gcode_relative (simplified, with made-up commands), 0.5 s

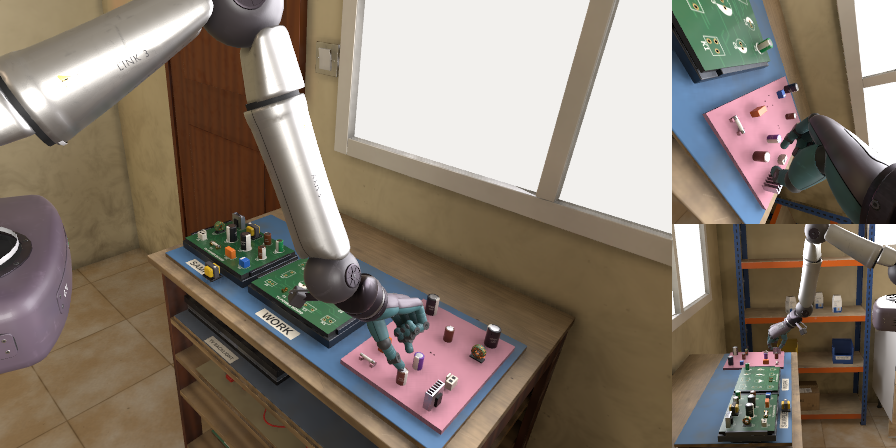R 607 -78 882, 28 -39 -88, 82 57 0, 17, tips 15 24 124, 15 70 125, 7 43 74, -10 40 66, -21 39 59. Camera 216 -527 1407, 43 78 -45, 89 -46 6

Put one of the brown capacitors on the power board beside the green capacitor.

G91 G1 X-0.2 Y0.0 Z-9.6
